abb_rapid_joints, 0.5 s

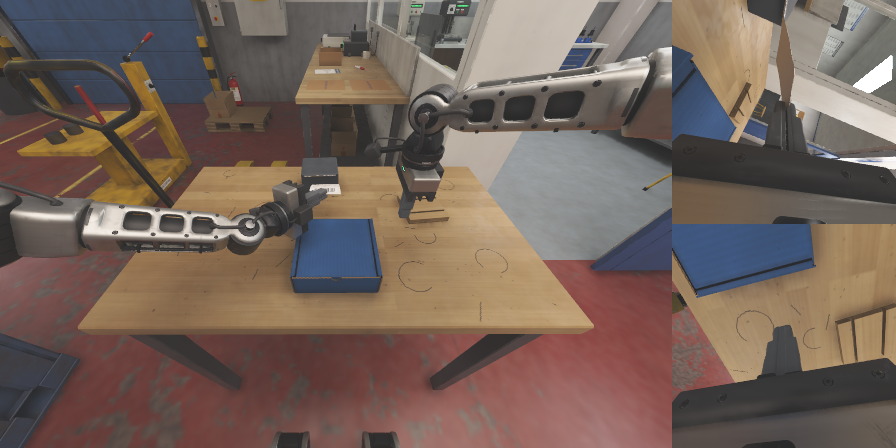R joints 108 31 -116 90 -74 74 -37, 488 -150 138, 0 0 -100, 100 0 0, 0. L joints 80 40 -112 105 -38 -34 -140, 554 36 135, 78 -61 -16, 21 1 98, 0. Torso joints 440. Base. Head 0 45. Camera 121 0 465, 71 0 -71, 0 -100 0
T_ROB_R: MoveAbsJ [108.3,31.2,-115.7,89.9,-73.9,74.4,-37.2], vmax, fine, tool0;
T_ROB_R: g_MoveTo 0.0;
T_ROB_L: MoveAbsJ [80.4,39.9,-112.3,104.9,-38.1,-34.1,-140.1], vmax, fine, tool0;
T_ROB_L: g_MoveTo 0.2;
Set_torso [439.6];
Set_base [0.0,0.0,0.0];
Set_head [0.0,44.9];

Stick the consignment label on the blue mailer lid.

T_ROB_R: g_MoveTo 0.3;
T_ROB_L: MoveAbsJ [78.5,42.1,-118.4,125.4,-36.5,-51.6,-150.2], vmax, fine, tool0;
Set_base [0.2,0.0,0.0];
